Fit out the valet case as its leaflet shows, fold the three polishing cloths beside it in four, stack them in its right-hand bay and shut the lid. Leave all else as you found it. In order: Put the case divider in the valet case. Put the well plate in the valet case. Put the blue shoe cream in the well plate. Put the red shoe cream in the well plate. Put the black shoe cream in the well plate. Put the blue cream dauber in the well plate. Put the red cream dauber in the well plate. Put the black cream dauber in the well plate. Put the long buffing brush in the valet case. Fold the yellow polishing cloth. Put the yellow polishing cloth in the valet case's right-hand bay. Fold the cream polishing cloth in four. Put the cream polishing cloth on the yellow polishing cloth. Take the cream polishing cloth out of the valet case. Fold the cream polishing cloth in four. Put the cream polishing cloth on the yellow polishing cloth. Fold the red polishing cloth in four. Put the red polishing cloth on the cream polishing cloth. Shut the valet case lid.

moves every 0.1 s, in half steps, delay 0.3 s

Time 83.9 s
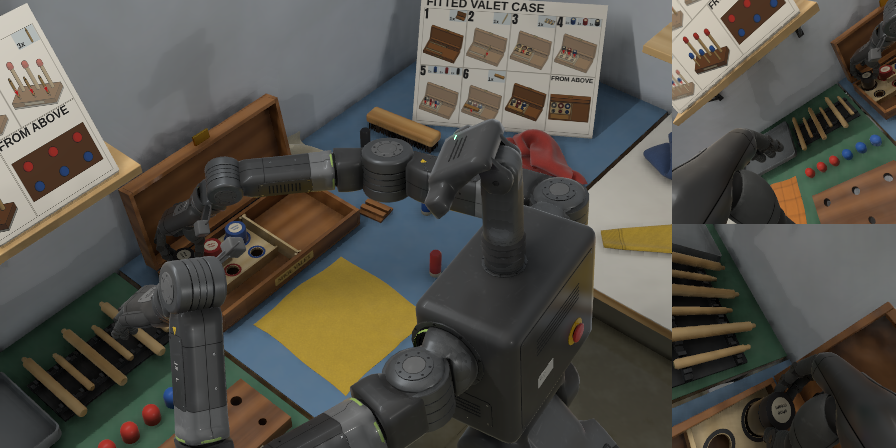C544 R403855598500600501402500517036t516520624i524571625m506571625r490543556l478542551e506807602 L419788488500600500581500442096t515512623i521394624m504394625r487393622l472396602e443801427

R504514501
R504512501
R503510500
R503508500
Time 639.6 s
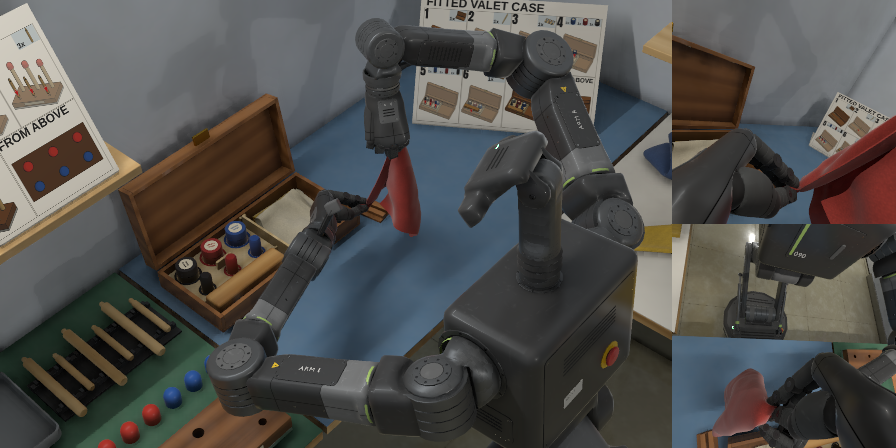C544 R507796605492590543518544412000t516543624i528549625m506544624r490543556l478542551e574764620 L490839614575543551549515414000t514462625i523453625m505450626r490457556l478458551e443820494

R514508483498492499500e510502503 L483476512501522528500
R512510481498492499500e509500502 L486474512502522527500
R513510480498492499500 L490474510500522526500e541448535
R514510483497492500500 L491472508500522526500e531466525
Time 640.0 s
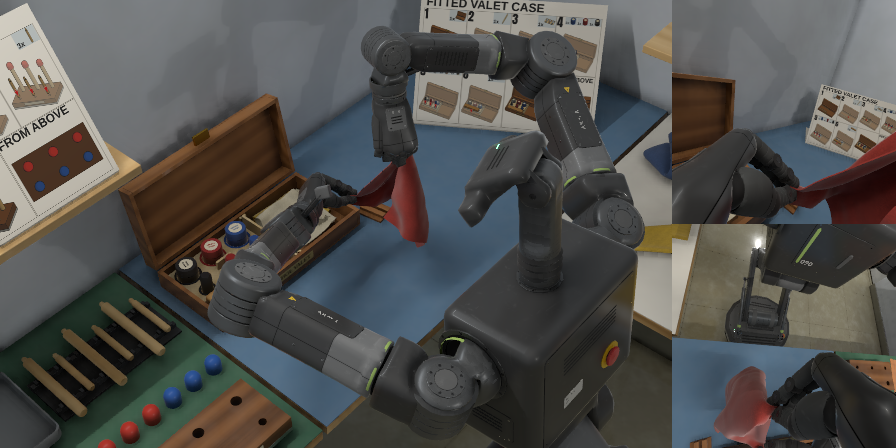C544 R510799602489591541523542412000t516543624i528549625m506544624r490543556l478542551e575766621 L486835618572556540532524408000t514461625i523453625m505450626r490457556l478458551e447785505

R514510483499492502500 L492470507500522526500e529474525
R514512483500492500500 L495470506500522526500e527478521
R513512480498492499500 L498468506502522527500e523482516
R513514480498492499500 L499468504502522527500e521488519
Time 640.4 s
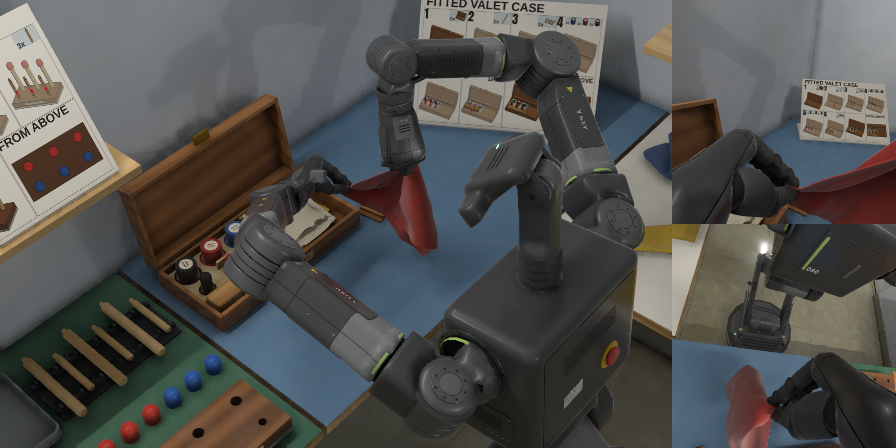C544 R512801598487591539528541413000t516543624i528549625m506544624r490543556l478542551e577766621 L483830620566569530512529405000t514461625i523453625m505450626r490457556l478458551e456773512

R514514483498492499500 L499468502501522524500e519490515
R514514483498492499500 L503466500501522524500e520488516
R514514483497492500500 L505466497503522525500e517488514
R513514480497492500500 L508464496502522527500e516490512
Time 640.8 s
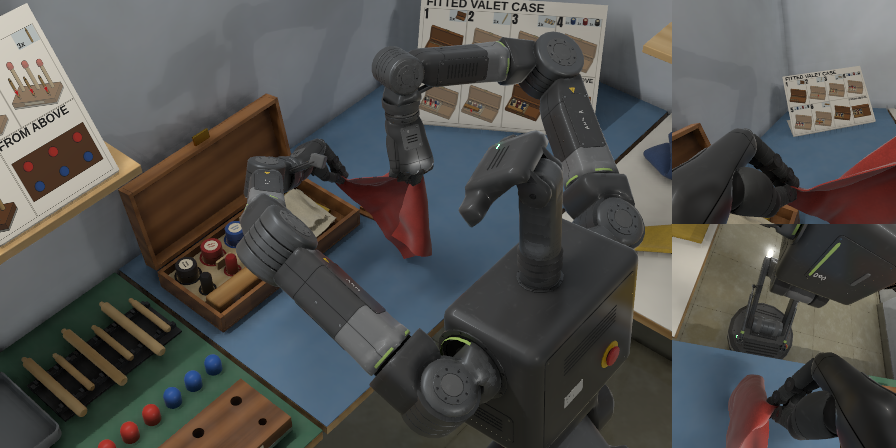C544 R515804595485591538534541415000t516543624i528549625m506544624r490543556l478542551e579767622 L482825621556580520491530405000t514460625i523453625m505450626r490457556l478458551e461769516

R513514480498494499500 L509464495502522527500e515490510
R512516481498492499500 L511466493501522524500e516492512
R514518483498492499500 L513464490501524524500e517490511
R514516483498492499500 L516462490502522527500e515486507
